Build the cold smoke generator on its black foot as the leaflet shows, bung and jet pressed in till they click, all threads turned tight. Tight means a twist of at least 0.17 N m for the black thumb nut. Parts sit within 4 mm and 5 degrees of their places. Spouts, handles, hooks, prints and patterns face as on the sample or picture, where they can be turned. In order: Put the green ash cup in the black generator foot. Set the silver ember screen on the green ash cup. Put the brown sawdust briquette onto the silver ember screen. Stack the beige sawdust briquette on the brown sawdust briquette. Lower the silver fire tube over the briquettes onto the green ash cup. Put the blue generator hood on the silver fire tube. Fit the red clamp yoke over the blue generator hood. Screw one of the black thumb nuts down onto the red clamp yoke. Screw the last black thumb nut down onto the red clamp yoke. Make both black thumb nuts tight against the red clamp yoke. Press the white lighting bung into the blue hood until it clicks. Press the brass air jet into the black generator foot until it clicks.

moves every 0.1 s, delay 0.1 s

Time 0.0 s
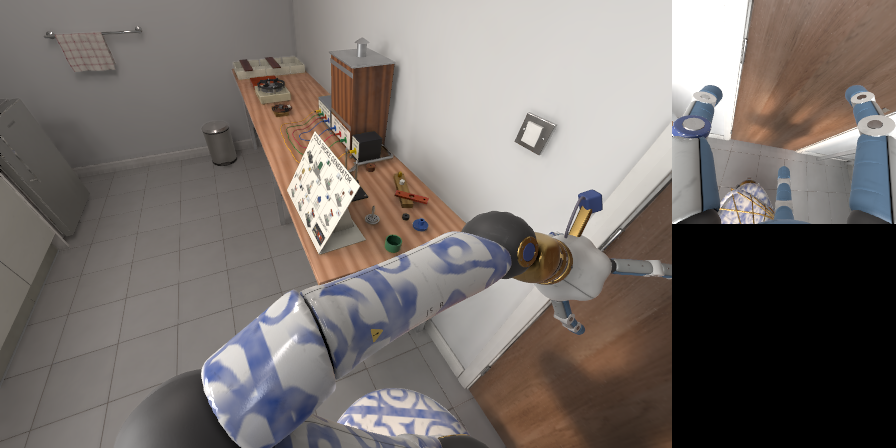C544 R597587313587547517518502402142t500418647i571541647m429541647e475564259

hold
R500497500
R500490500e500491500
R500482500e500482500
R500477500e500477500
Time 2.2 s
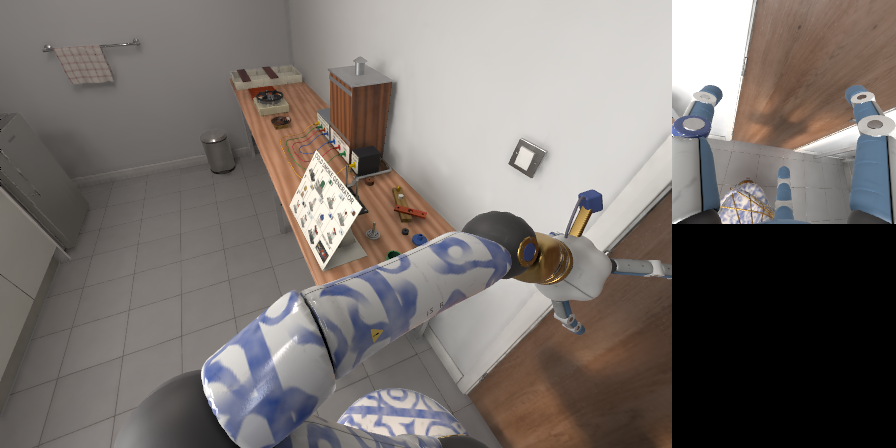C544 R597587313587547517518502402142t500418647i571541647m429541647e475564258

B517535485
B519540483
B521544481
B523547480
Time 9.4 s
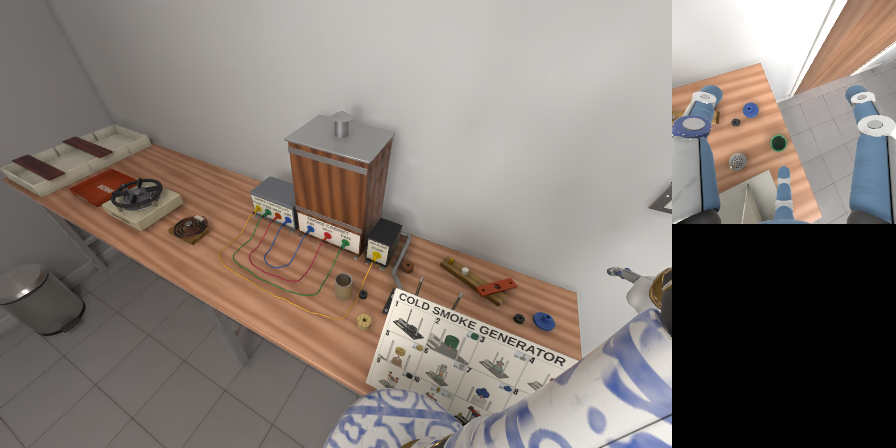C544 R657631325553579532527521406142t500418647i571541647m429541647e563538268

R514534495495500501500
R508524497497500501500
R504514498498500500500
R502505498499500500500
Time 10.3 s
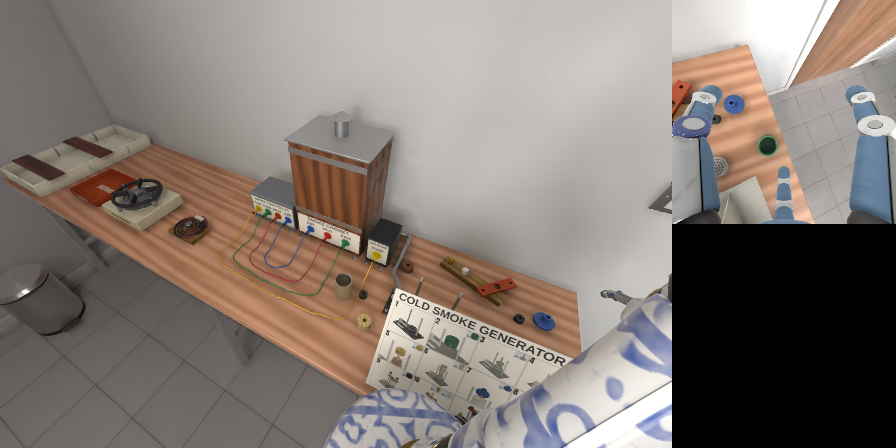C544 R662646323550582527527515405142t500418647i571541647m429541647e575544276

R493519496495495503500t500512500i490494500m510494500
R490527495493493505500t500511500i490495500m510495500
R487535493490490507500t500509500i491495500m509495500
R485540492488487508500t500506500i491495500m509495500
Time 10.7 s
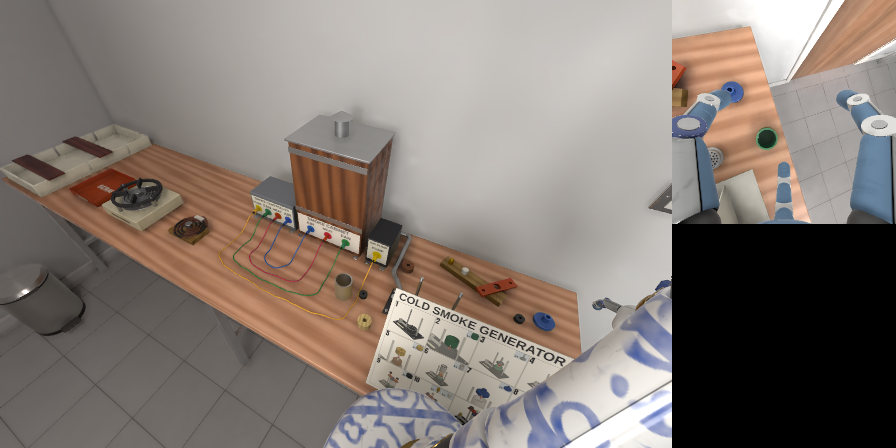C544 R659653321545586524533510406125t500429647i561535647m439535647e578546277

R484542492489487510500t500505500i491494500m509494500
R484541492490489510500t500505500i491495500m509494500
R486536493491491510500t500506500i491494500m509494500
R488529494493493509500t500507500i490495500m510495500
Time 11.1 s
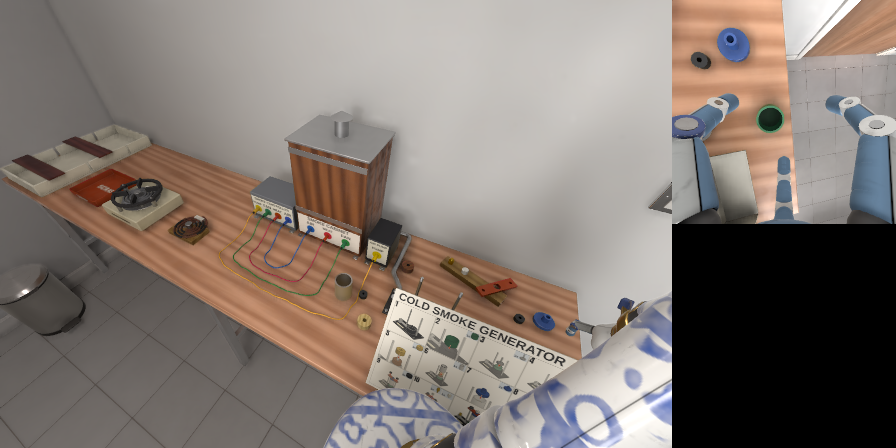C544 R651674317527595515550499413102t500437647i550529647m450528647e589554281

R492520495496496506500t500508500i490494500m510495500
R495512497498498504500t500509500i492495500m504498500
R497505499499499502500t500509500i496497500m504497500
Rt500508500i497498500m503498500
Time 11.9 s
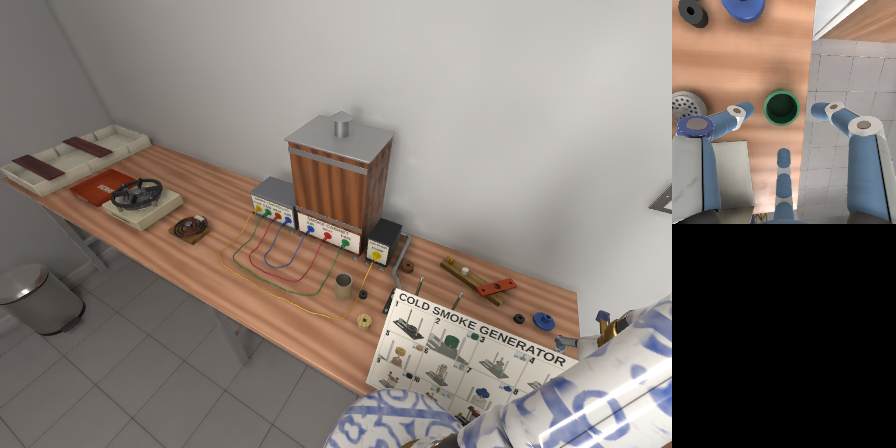C544 R648682315518598510555498417072t500455647i537521647m462522647e593558282

R501502501498500502500t500502500i499500500m502499500
R502504502497500505500i502502500m498501500
R503506503497500507500
R505511504496500509500
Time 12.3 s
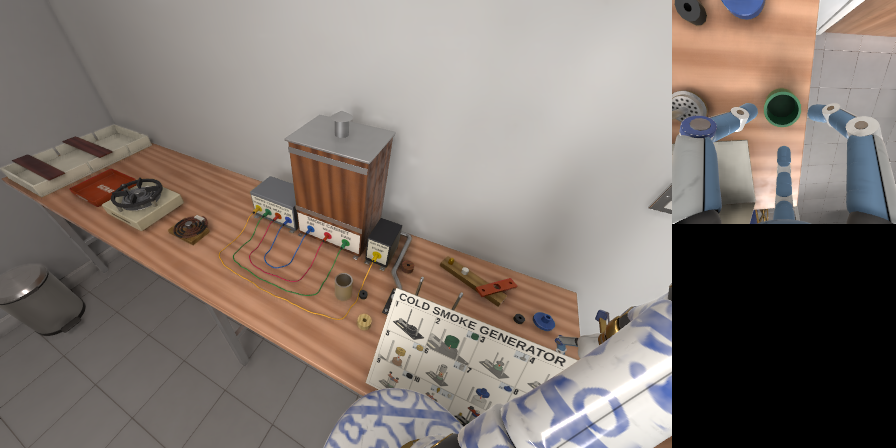C544 R649683316512599506555499417068t500457647i536521646m464521646e595561284

R505516505495500510500
R503519504496499507500i501500500
R502520502497499504500
R501516501
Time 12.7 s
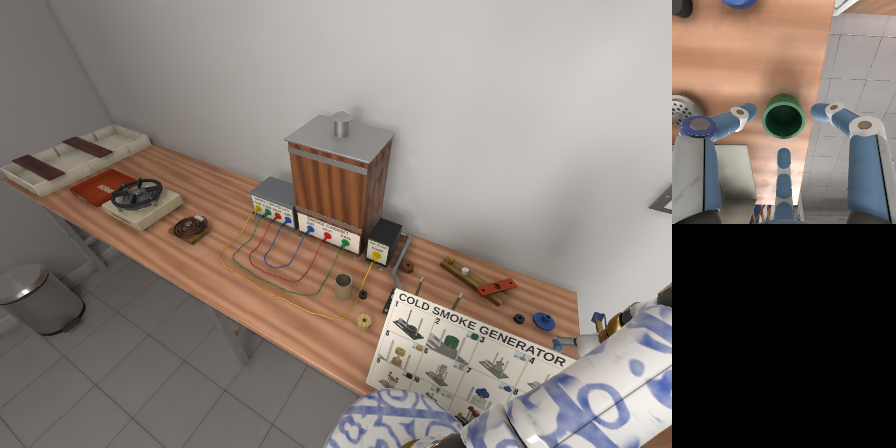C544 R650691317501600500556500417070t500457647i537521646m463522646e602570288

R500510500
R500504500
R500501500
hold
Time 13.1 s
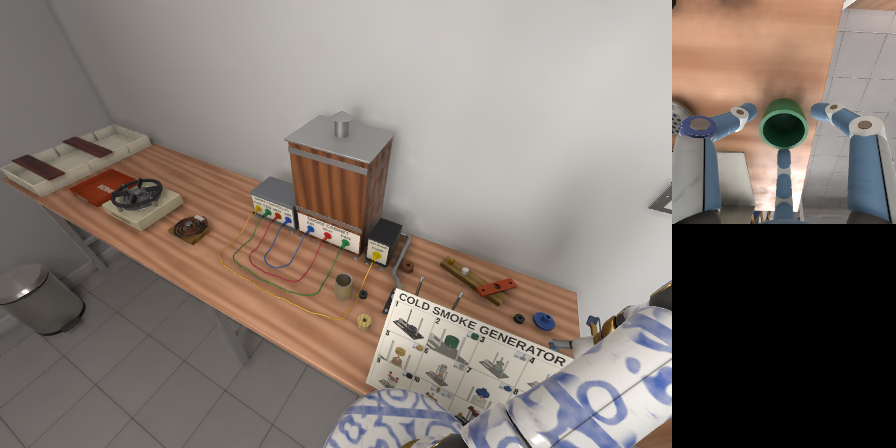C544 R650694318500600500556500417070t500457647i537521646m463522646e603572288

hold
Rt500503500i498499500m502499500
Rt500505500i496498500m504498500
Rt500505500
Rt500506500i496498500m504498500
Rt500506500i496498500m504498500
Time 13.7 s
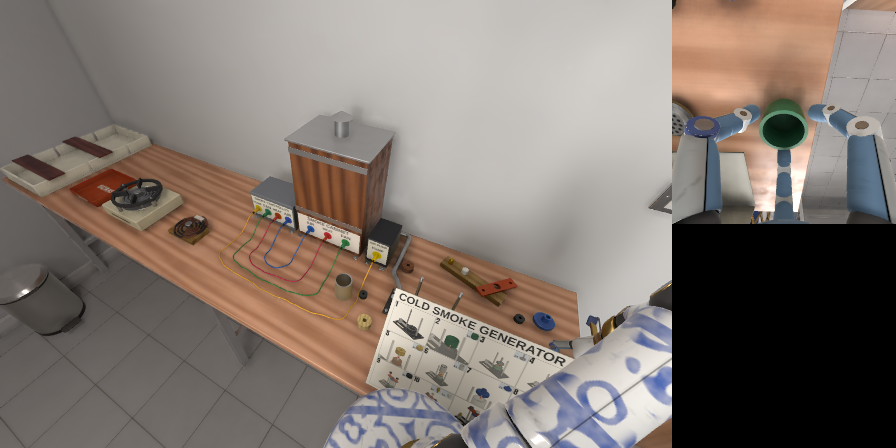C544 R650694318501600500556500417061t500462647i534519646m466520646e603572288

Rt500506500i496498500m504498500
Rt500506500i496498500m504497500
Rt500506500i496498500m504497500
Rt500501499i499499500m499500500
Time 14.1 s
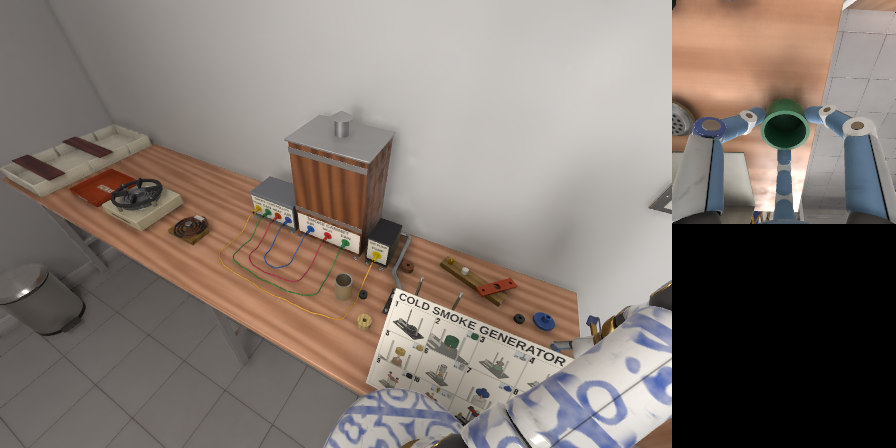C544 R650694318501600500556500417052t500469647i530518647m469518647e603572289

Rt500505498i494496498m506496498
Rt500510496i488492496m513493496
Rt500514495i483490493m518490493
hold
Ri483491494m516490494
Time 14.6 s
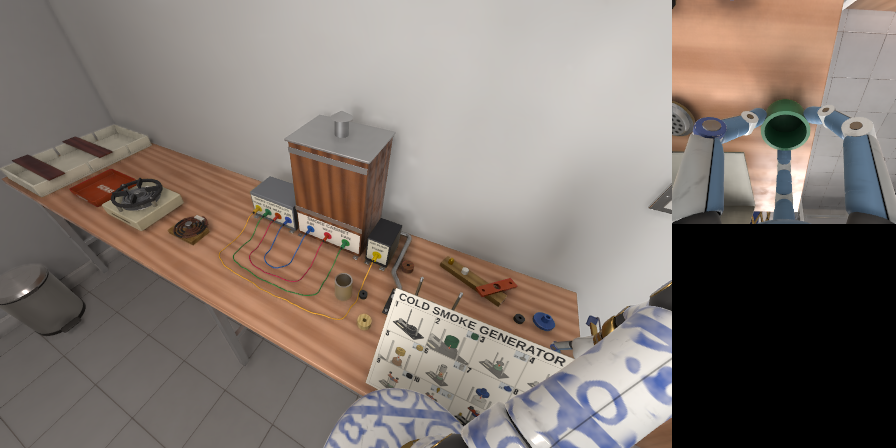C544 R650694318501600500556500417049t500470646i529517646m471517646e603572289

hold
hold
R500494500m516491495e499496495
R499487500501500499500
R494477504503501497500
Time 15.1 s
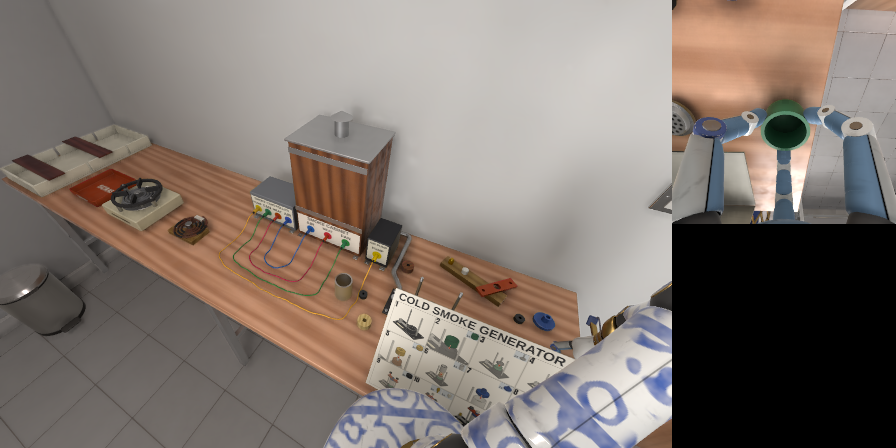C544 R650692318501600500556500417049t500470646i529517646m470517646e602570287

R487470509504501495500
R479466515506500493500
R473467519509500491500
R469469521510500490500m517491494
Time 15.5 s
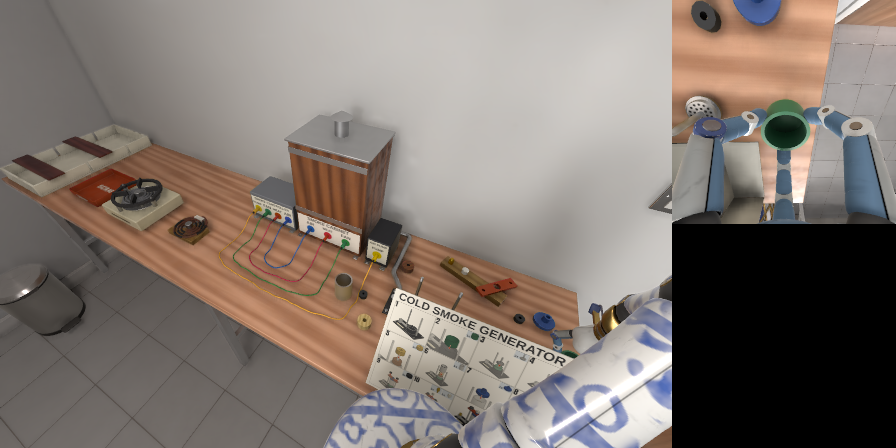C544 R645682321508599506556501417049t500470646i529517646m470517646e594560285

R467470523510501490500
R466470524509501491500
R465469525508500493500
R464468525507500496500
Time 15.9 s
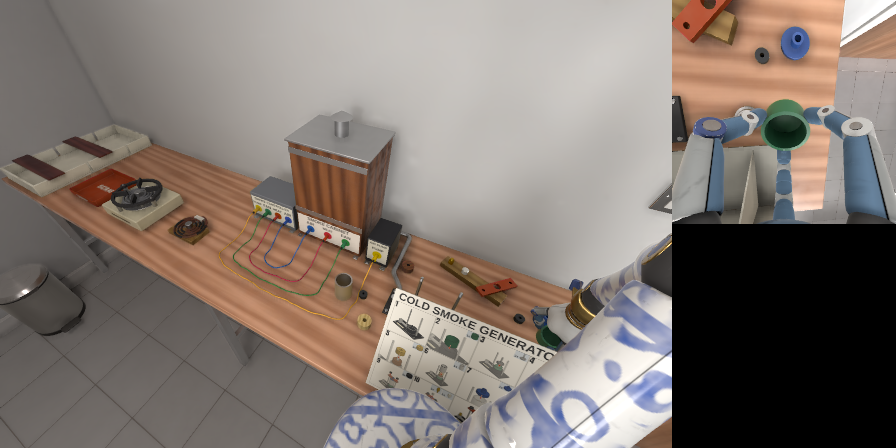C544 R632668332523595521555505417049t500470646i529517646m470517646e577547283

R463468524506500499500
R461470524504500501500
R460471524501500503500
R458473523498500505500
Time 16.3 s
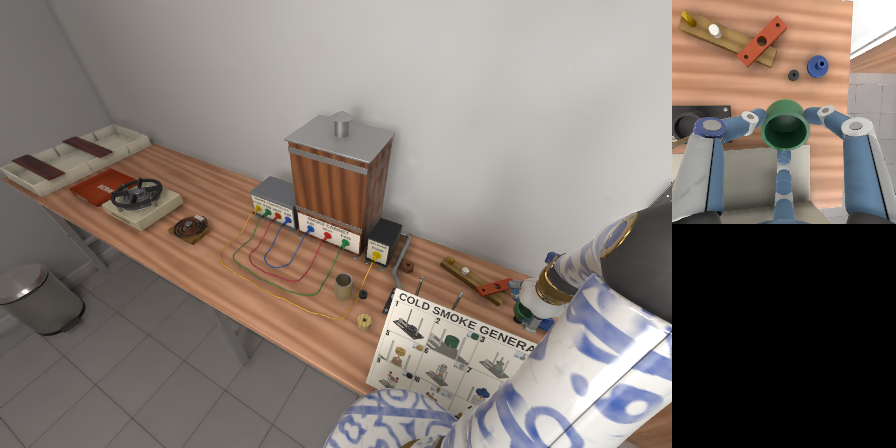C544 R615654343526592529556510418049t500470646i529517646m470517646e561540280

R456477522496500507500
R455482520493500508500e491499501
R454487519490500509500m518492494
R454493516489500509500
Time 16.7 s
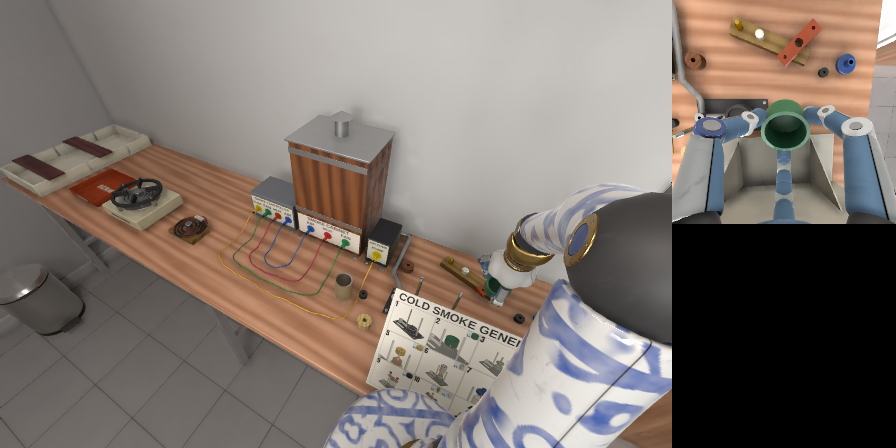C544 R596644352518595524554510417049t500470646i529517646m470517646e552538279

R454499515488500510500
R458507513488500510500
R465517511489500508500
R477528507493500505500
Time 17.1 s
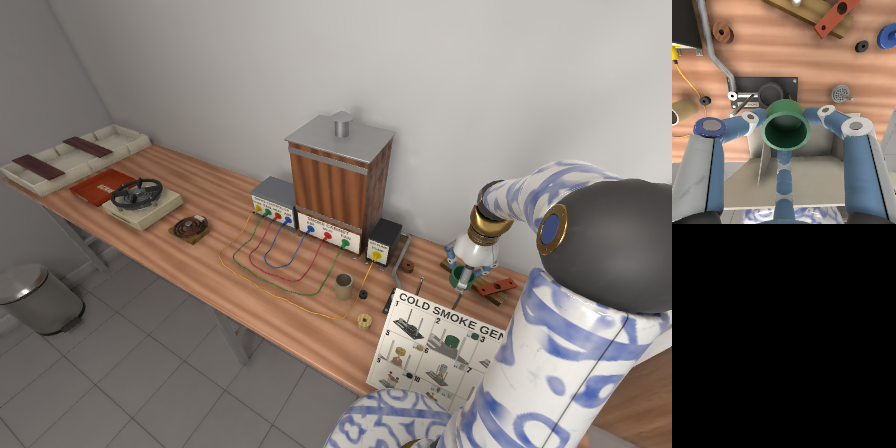C544 R576644358506600507553503415049t500470646i529517646m471518646e552540286

R489538502497500503500
R498547500
R500551500e512518526
R500548500e512518524
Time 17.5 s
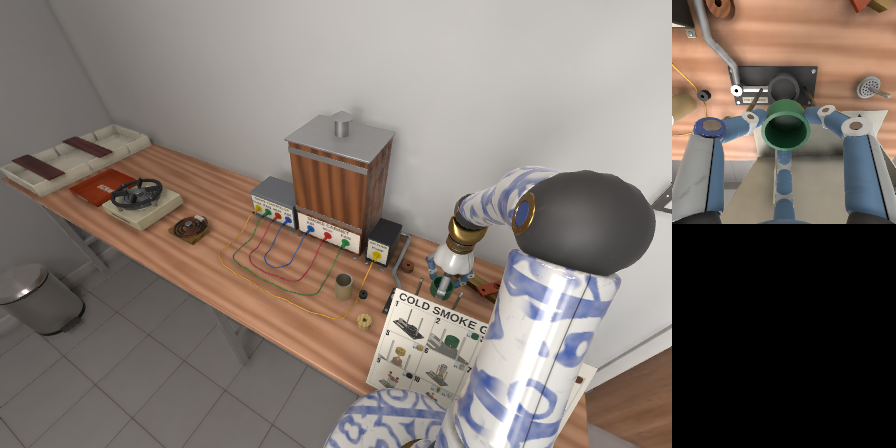C544 R570660359501600500553500415049t500470646i529517646m471518646e554546298

R500540499
R500528498
R500517499
R500508500
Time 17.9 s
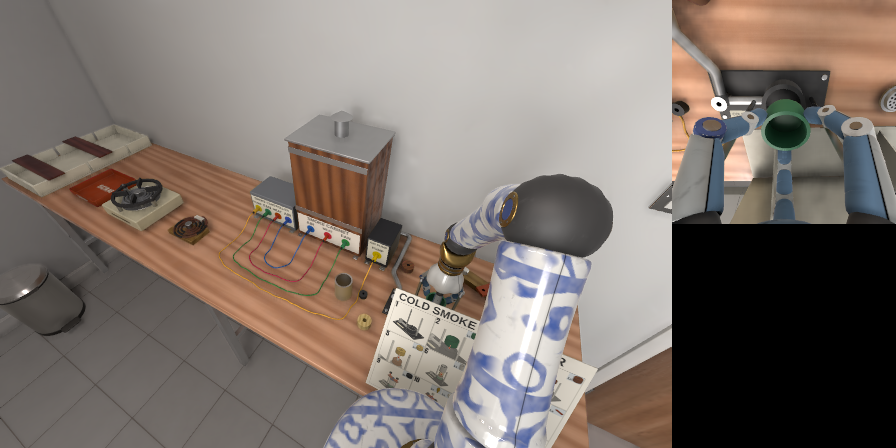C544 R570678359500600500553500415049t500470646i529517646m471518646e558554308

hold
hold
hold
hold
R500501501t500512497i483492494m517491494
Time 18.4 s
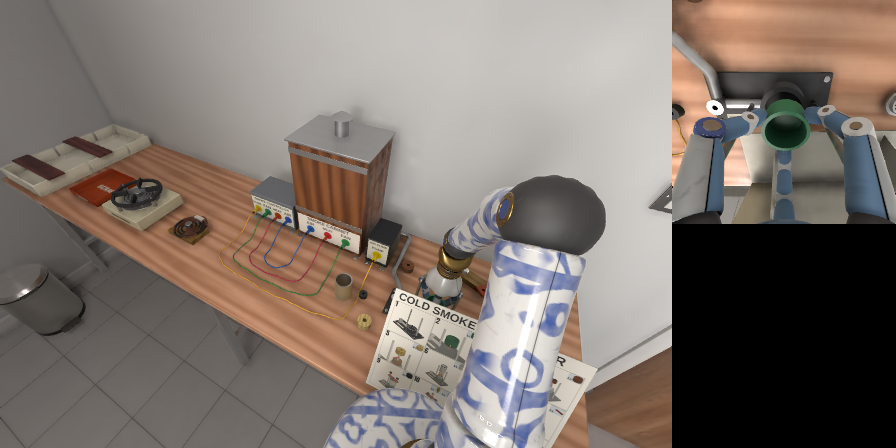C544 R570680359500600500553500415049t500470646i529517646m471518646e559554308

R499502503499500499500
R499506503
R500509501
R501511500
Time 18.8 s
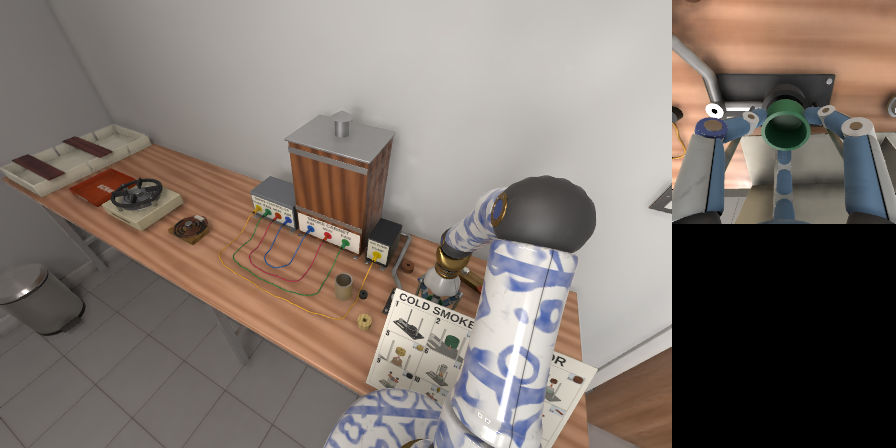C544 R569682360501600499553499415049t500470647i529517646m471518646e558555310

R500513500
R500511500
R500506500
R500502499
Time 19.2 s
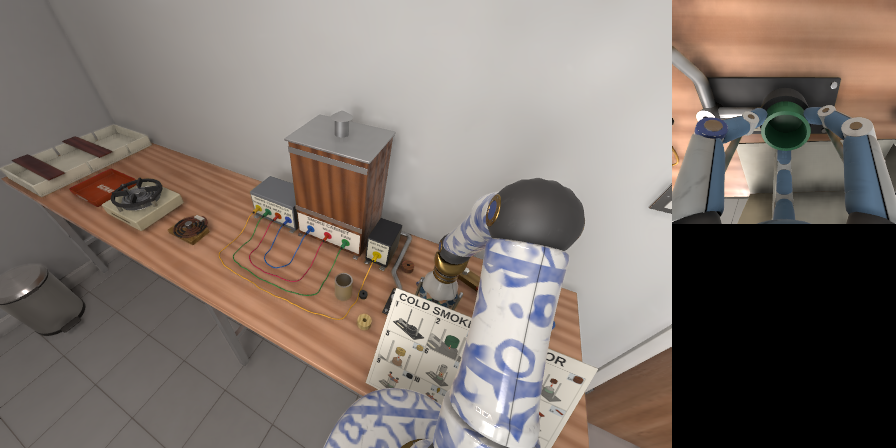C544 R570686360501600499553499415049t500470647i529517646m471518646e559558313

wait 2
Rt500509497i487494496m513493496
Rt500503499i495498499m505498499
Rt500499500i501500500m499500500
Rt500499500i501500500m499501500
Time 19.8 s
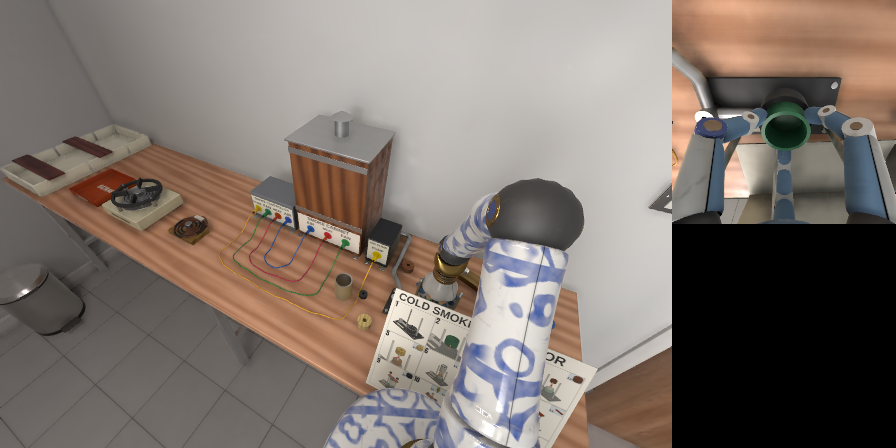C544 R570687360501600500553499415052t500469647i530518646m469518646e559559313

Rt500498500i501501500m499501500
R500501500t500498500i502501500m498501500
Rt500492500i505503500m495503500
Rt500492500i506503500m495503500
Ri504502500m497501500
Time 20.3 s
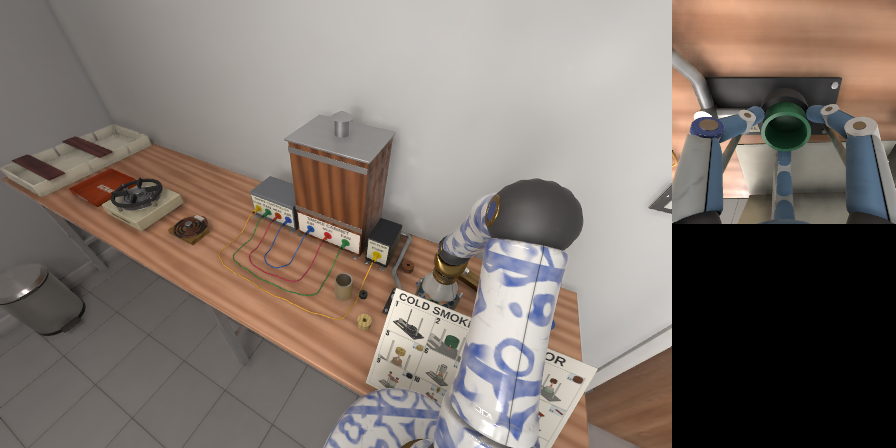C544 R570687360501600500553499415063t500462647i534520646m465521647e559559313

Ri501500500m500499500
Rm501499500
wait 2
R500494500
R500487500
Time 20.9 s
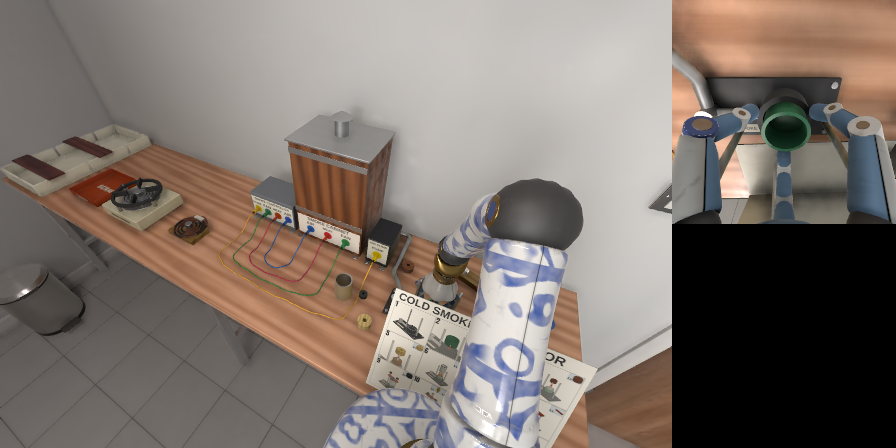C544 R570687360501600500553499415065t500460647i535520646m465520647e559559313

R500476500
R500465500
R500455500e496479474
R500449500t500503500i498499500m502499500
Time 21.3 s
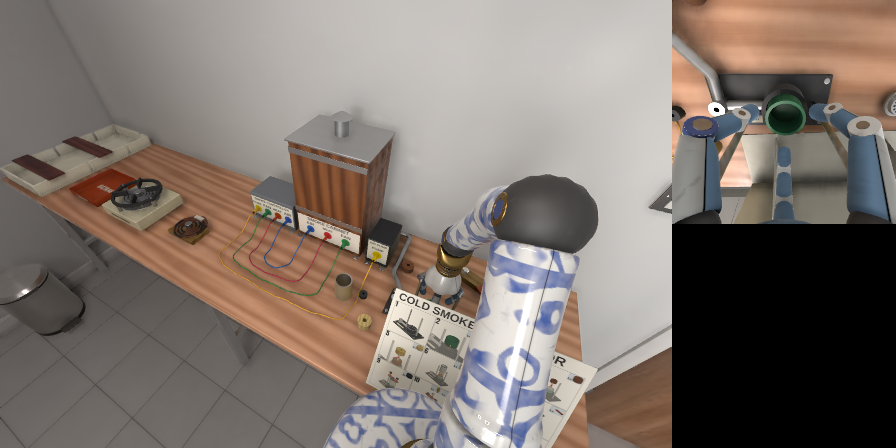C544 R569675360501600500553499415065t500460647i535520646m465520647e557551305

R501450500t500509500i493496500m507496500
R503454500501500500500t500512500i490494500m510494500
R515463497504500498500t500513500i490494500m510494500
R528473492507500496500t500506500i490494500m510494500
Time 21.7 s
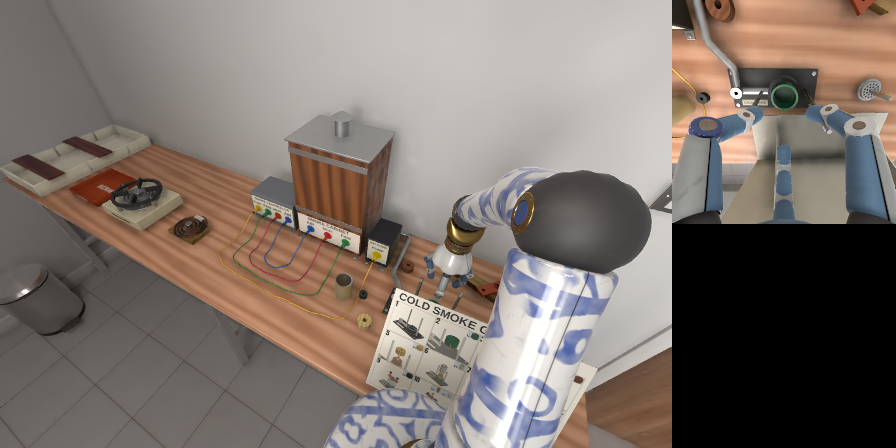C544 R570656360502600501553500415053t500467647i530517646m470517647e554545296

R539485488509500494500t500506500i496498500m504497500
R545495486510499494500i496498500m504498500
R548505483509499495500t500504499i497499499m503499499
R547513480506499496500t500507498i491495497m509495497
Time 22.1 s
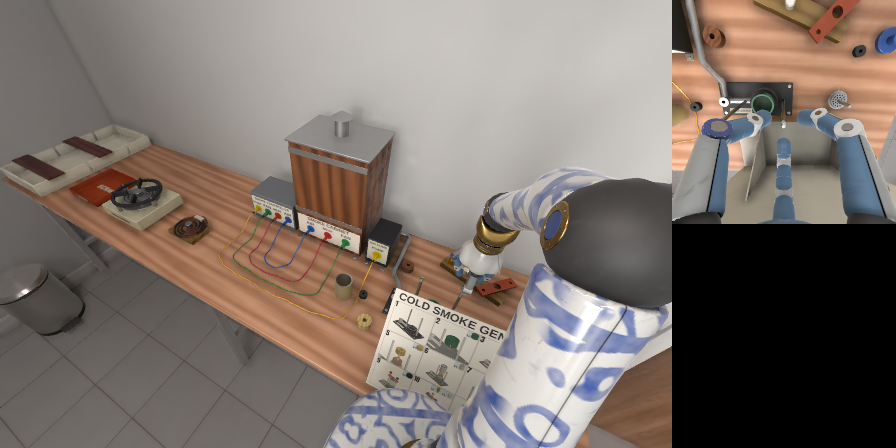C544 R586648356509599514554507416035t500476647i522513647m478512647e554540286

R543520477501499498500t500502499i499499499m502499499
R539527476497499501500t500505498i495497498m505497498
R534532476494499504500t500497501i503501502m497502502e532514511
R528533476491499505500e534518513
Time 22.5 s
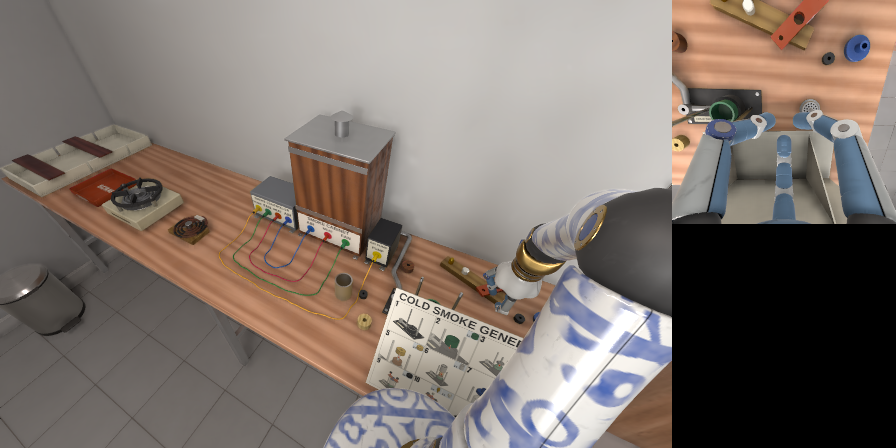C544 R607658345510598516555508417023t500481645i517510645m484510645e566544287

R522531477491498505500
R517527481492498505500
R512519487494499504500
R507511492497499502500m499500500
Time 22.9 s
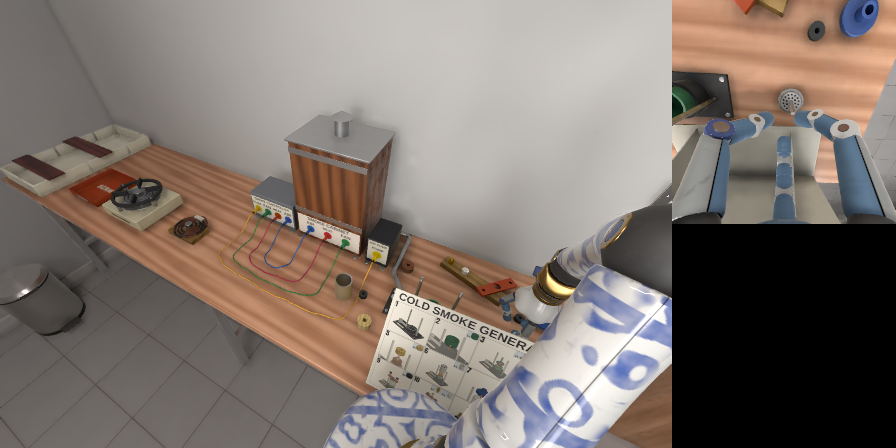C544 R615670336502600504557502418029t500478646i520511647m481511647e576550291

R502505496
R500501499
hold
hold
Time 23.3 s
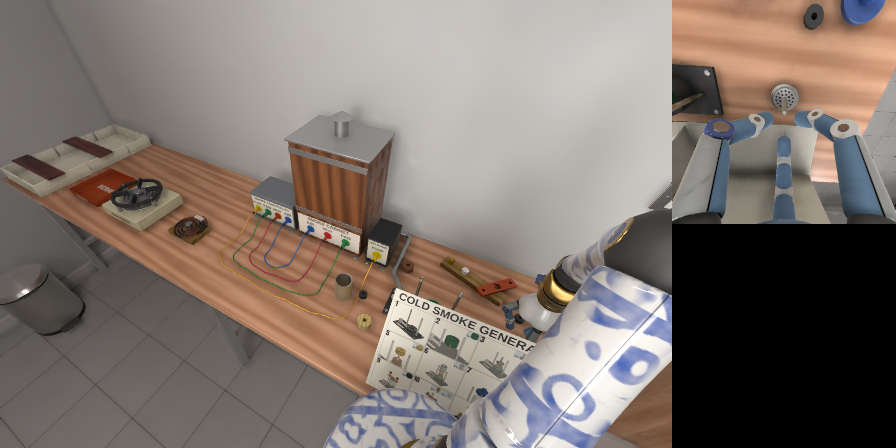C544 R616673334500600502558501418030t500477646i520511647m480511647e578552292

hold
R500503500499500500500
R500509500
R501516500
R501522499499500499500
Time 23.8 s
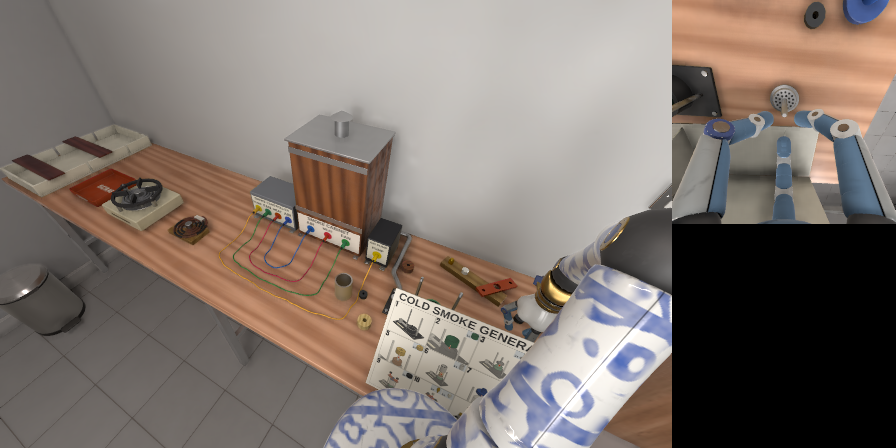C544 R617676334500600501558500418030t500477646i520511647m480511647e579553293

R500522499
R499521500500500500500
R500520500
R500519500
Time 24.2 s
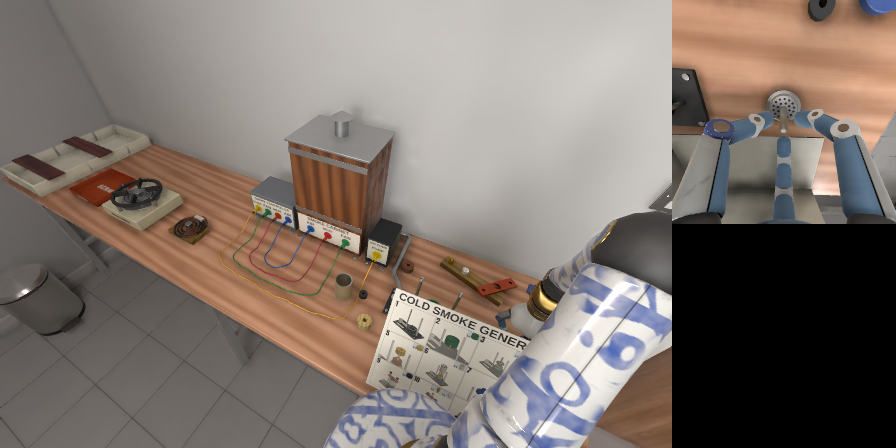C544 R617686334501600500558500418030t500477646i520511647m480511647e582558297

R499515500
R500510499
R500505499
hold
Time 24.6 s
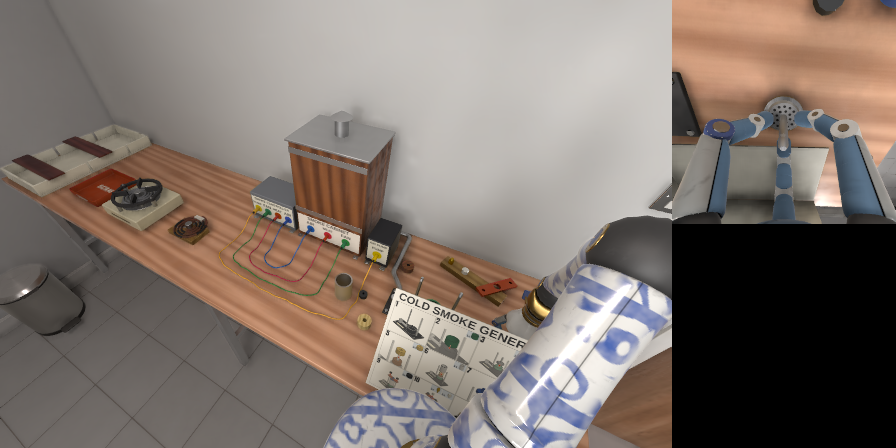C544 R617691334501600500558500418030t500477646i520511647m480511647e585562300

hold
hold
Rt500505500i495498500m505497500
hold
Ri495498500
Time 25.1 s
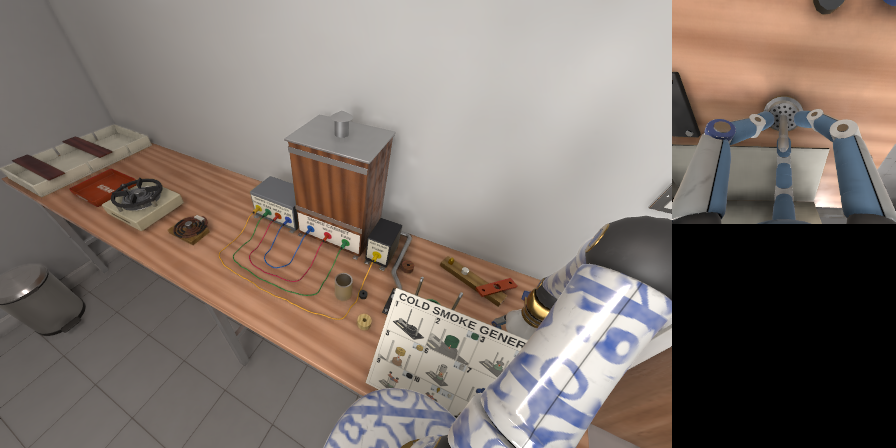C544 R617692334501600500558500418026t500479646i518510647m482510647e585562300

Rt500505500i495497500m505497500
Rt500505500i495497500m505497500
Ri495497500m505497500
Rt500505500i495497499m505497499
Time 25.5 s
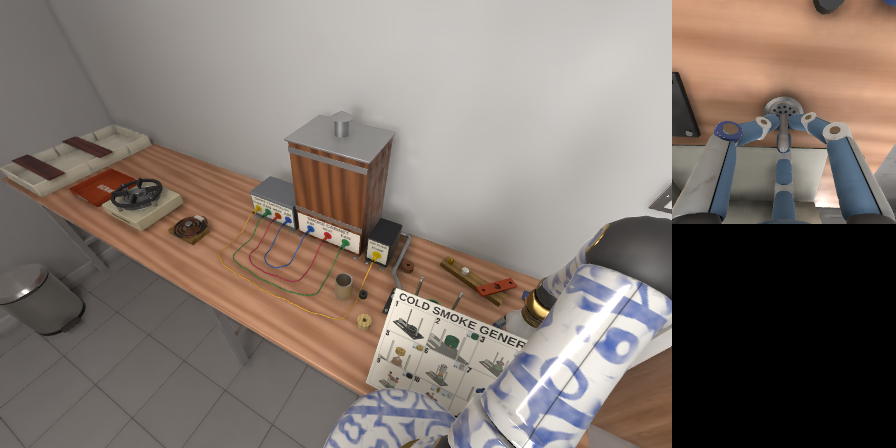C544 R617692334501600500558500418013t500486646i512507647m487507647e585562300

Rt500505500i495497499m505497499
Rt500501500i495497500m505497500
Rt500502498i496498498m504498498
Rt500507496i490494494m510495494
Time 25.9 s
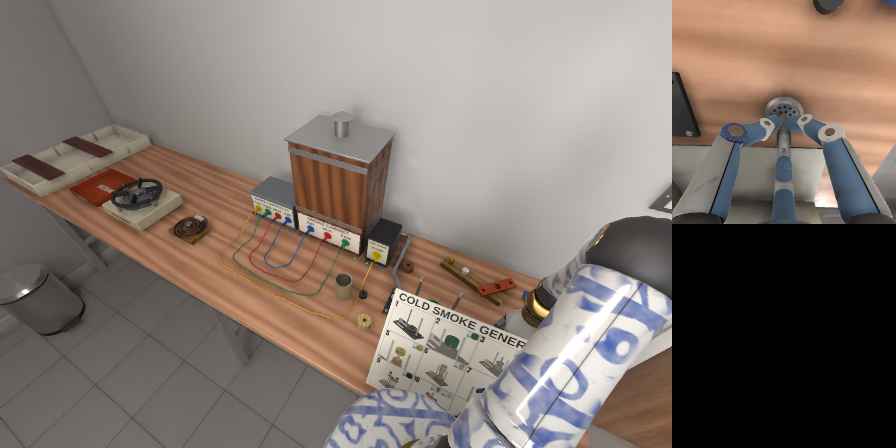C544 R617692334501600500558500418007t500488647i510506648m491505648e585562300

Rt500513493i485491489m515492489
Rt500514493i484491489m515491489
Rt500513493
Ri485491490m514492491
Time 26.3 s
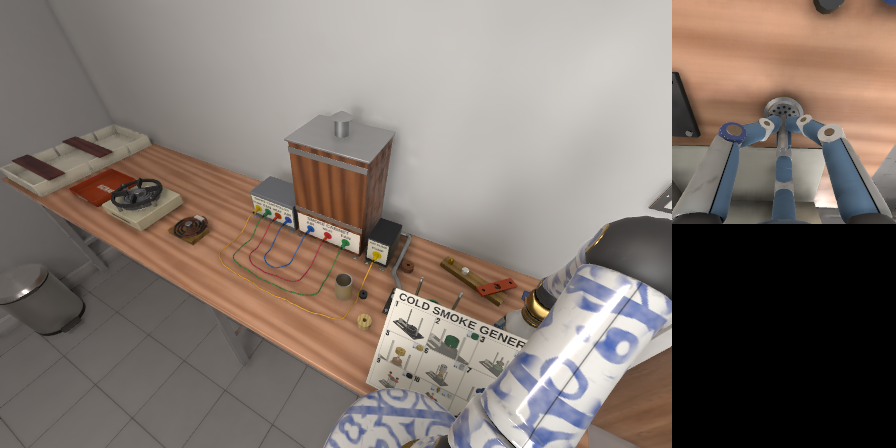C544 R617692334501600500558500418004t500489646i508505646m492504646e585562300

hold
hold
R500494500
R500487500
R498475502501500499500
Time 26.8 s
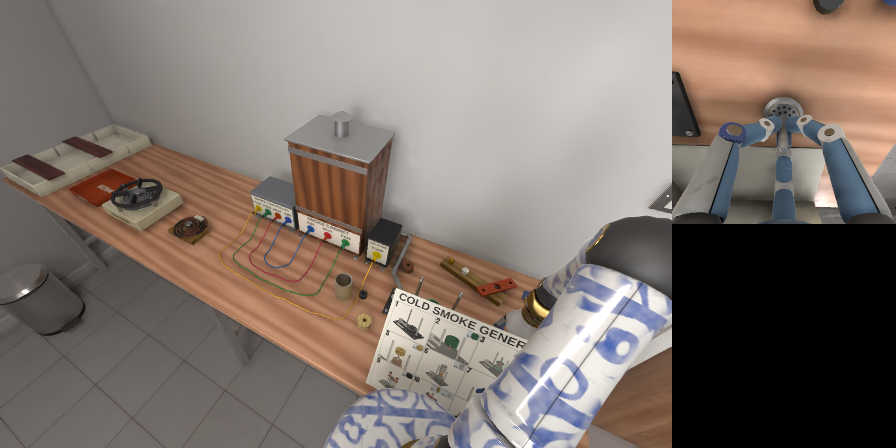C544 R617691334501600500558500418004t500489646i508505646m492505646e584561300

R496465504502501498500
R490457508504501497500
R484454511506502496500e471471477
R480452514507502495500
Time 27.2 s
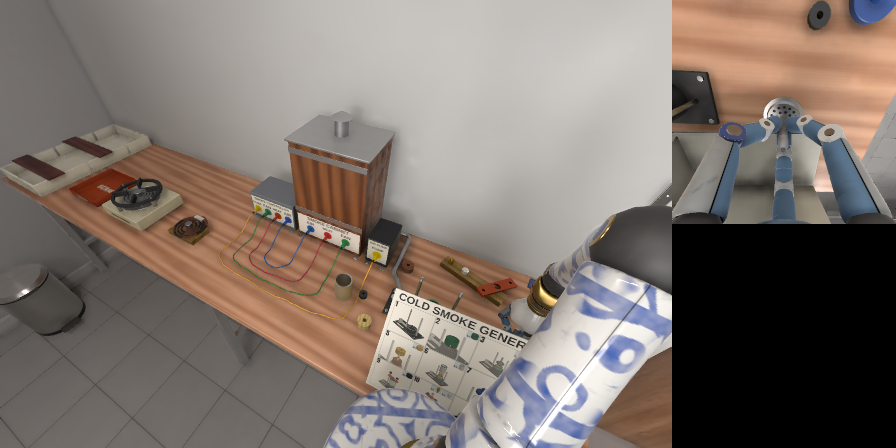C544 R613674337505600505557502418004t500489646i508505646m492505646e573549292

R478453515507501496500i486490490m514491491
R476455517506501497500
R473456517505501498500
R469460518
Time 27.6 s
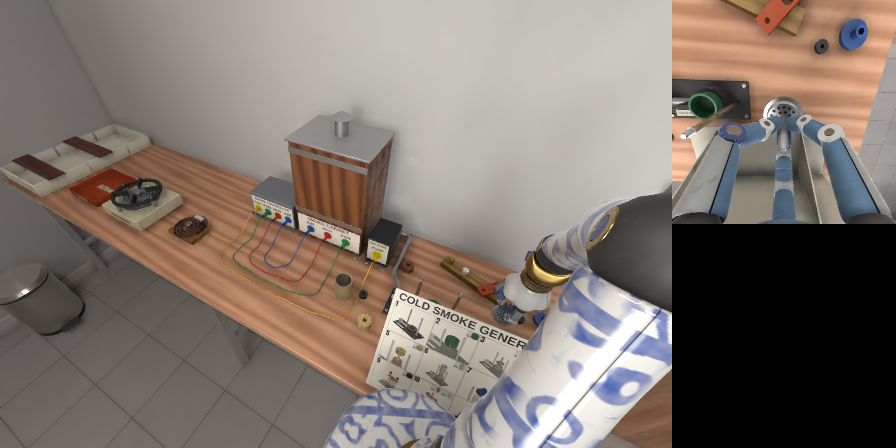C544 R605657343511598514555506417004t500489646i508505646m492504646e562542284

R464465519500501501500
R459474522497502503500
R456483522494501505500
R455496521491501506500
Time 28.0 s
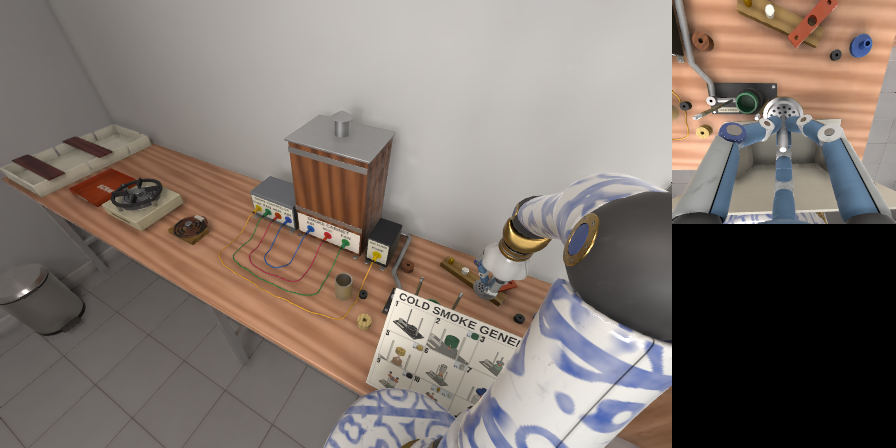C544 R587641352510599513553506416004t500489646i508505646m492504646e552538281

R457507519490501506500
R468520514492500505500
R481531508496500504500
R492542503e512513523
